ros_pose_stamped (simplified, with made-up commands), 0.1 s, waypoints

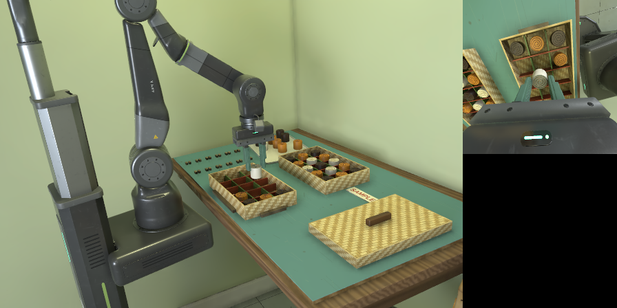R 326 -140 120, 0 1 -100, -96 28 0, 34. Base. Camera -274 -1042 554, 47 81 -34, 84 -53 -10
pose: {position: {x: 0.3255, y: -0.1399, z: 0.1204}, orientation: {x: -0.600, y: 0.800, z: 0.002, w: 0.005}}
gripper: {position: 0.0340}
base: {forward: 0.0000, left: 0.0000, turn_left: 0.000}

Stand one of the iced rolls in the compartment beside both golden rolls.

pose: {position: {x: 0.3152, y: -0.1516, z: 0.1029}, orientation: {x: -0.599, y: 0.801, z: 0.001, w: 0.001}}
gripper: {position: 0.0337}
base: {forward: 0.0001, left: 0.0001, turn_left: 0.000}
